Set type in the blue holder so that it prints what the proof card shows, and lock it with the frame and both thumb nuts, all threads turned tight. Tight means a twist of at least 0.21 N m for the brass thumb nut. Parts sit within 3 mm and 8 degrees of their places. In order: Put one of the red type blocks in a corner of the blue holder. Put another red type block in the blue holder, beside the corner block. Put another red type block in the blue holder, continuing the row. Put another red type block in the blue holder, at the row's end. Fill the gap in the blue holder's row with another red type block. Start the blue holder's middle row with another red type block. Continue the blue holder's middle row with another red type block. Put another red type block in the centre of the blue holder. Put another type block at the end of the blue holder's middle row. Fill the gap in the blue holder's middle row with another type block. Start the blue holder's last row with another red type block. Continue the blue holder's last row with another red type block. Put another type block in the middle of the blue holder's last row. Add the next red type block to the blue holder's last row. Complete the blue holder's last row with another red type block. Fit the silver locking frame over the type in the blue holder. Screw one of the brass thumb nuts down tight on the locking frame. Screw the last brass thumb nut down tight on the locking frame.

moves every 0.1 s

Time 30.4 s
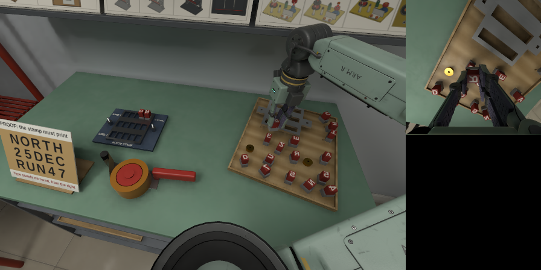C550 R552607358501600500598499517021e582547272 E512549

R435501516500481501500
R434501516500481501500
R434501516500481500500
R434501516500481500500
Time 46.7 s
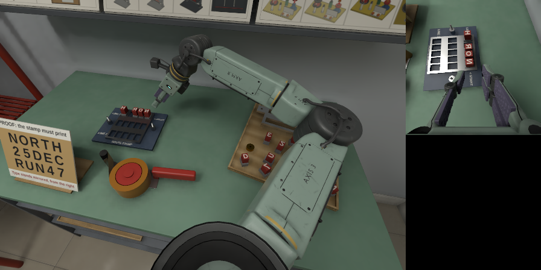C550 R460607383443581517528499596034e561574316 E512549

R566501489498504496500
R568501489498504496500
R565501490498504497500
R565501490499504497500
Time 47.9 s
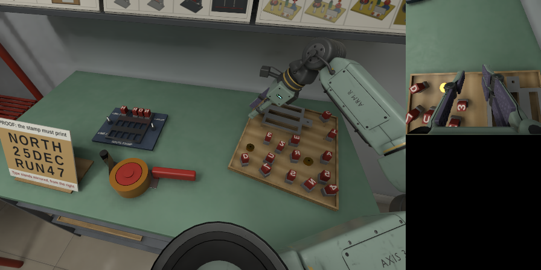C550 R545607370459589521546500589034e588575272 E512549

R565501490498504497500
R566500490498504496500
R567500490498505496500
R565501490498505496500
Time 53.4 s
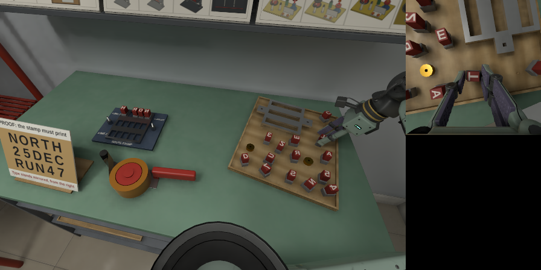C550 R601622353473594520558500581031e591578256 E512549

R500500500497500496500
R499499501494500491500
R498499501490500485500
R498500501488500483500
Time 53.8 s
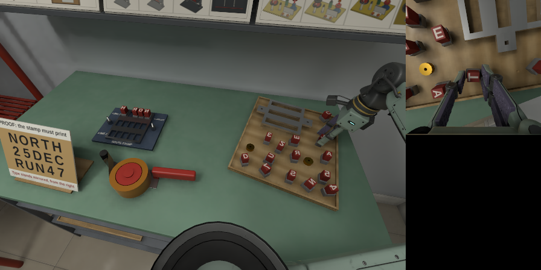C550 R600622353488599509558499581031e590573259 E512549

R498500502489500485500
R499500501492500490500
hold
hold
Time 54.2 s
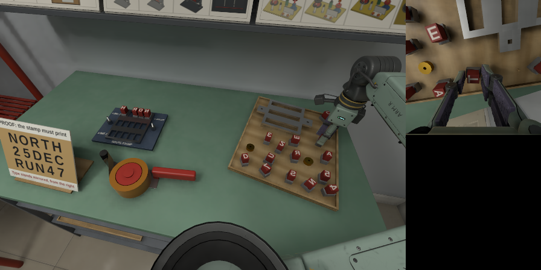C550 R600622354500600500558500581031e589567264 E512549

hold
hold
R500500500500500500486
hold
hold
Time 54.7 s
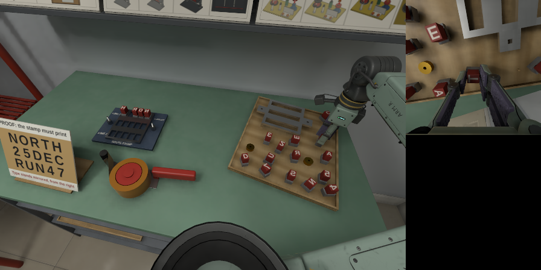C550 R600622354500600500558500581022e589567264 E512549

hold
hold
hold
R500498500500500500494
R500489500
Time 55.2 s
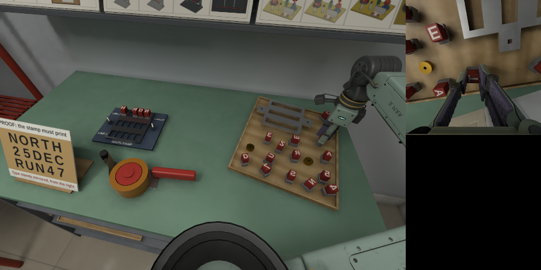C550 R600622354500600500558500581021e589567264 E512549

R499477500500501500500
R494465501500504500500
R485461503500509500500
R465472507500522500500
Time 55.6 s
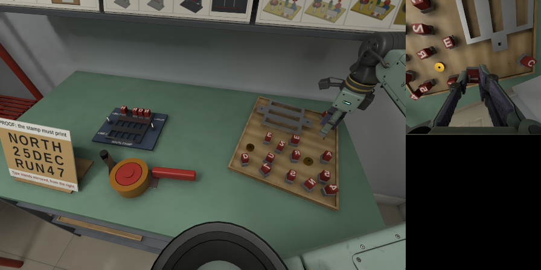C550 R595608355500600500566500575021e588560265 E512549

R445488511500535500500
R435498513499541500500
R433500513500542501500
R433501513500542501500
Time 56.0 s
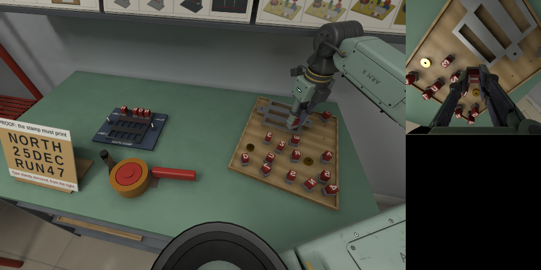C550 R568606360501600500597499525021e585554270 E512549

R435501513500542501500
R434502514500543501500
R433502513500543501500
R433501512500542500500e481487533
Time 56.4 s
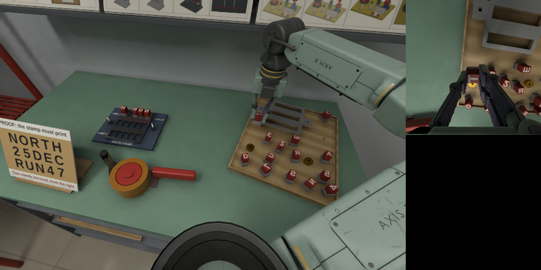C550 R540607365500600499593499464021e579548282 E512549

R435501513501542500500e482500536
R434501513501542500500e479502538
R433501513500543501500e475503541
R434500513500543501500e472502540
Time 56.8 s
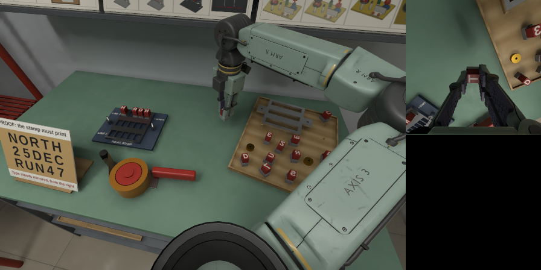C550 R512607371500600499556499417021e570547298 E512549

R435501513501543501500e467498539
R433502513501542500500e463502540
R433501513500539500500e460506539
R434501513500532501500e456503536
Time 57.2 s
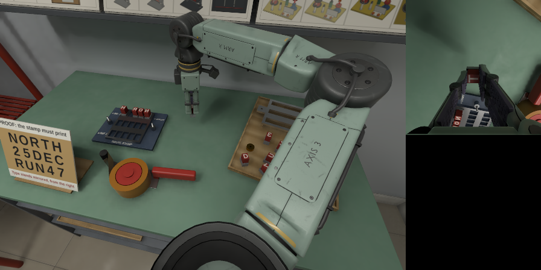C550 R484608376500600499501499400021e554548315 E512549

R434500513501524500500e452498532
R433500513501515500500
R433500513501508500500
R435500514
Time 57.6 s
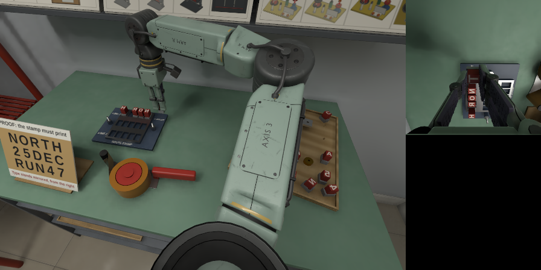C550 R456608381501600499481499402021e532548328 E512549

R434499513
R440500512
R447501511
R458502509501500501500
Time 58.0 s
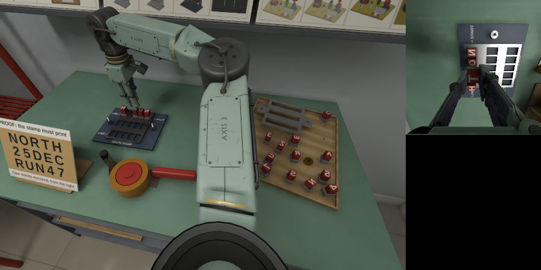C550 R431608386501600499481499402021e507550335 E512549

R470502507
R486501504
R496500502
hold
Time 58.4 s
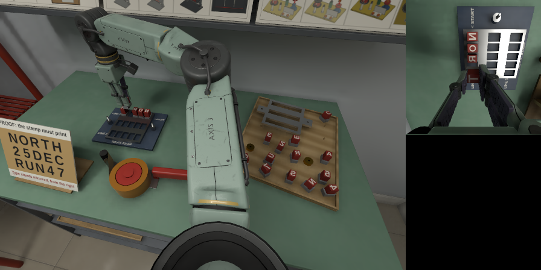C550 R425609387500600500481500402021e499552336 E512549

hold
R500511500
R500520500
R500521500
